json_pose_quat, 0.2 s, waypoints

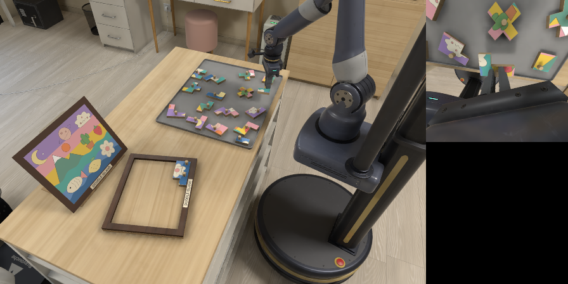R 395 -82 881, 0 0 -100, 62 -78 0, 10. Base. Camera 3 943 1645, 38 -58 -72, -84 -55 0
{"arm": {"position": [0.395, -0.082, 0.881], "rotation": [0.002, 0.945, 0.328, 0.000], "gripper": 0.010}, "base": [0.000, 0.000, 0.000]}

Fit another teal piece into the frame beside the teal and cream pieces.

{"arm": {"position": [0.420, 0.019, 0.888], "rotation": [-0.002, 0.883, 0.470, -0.003], "gripper": 0.000}, "base": [0.000, 0.000, -0.001]}
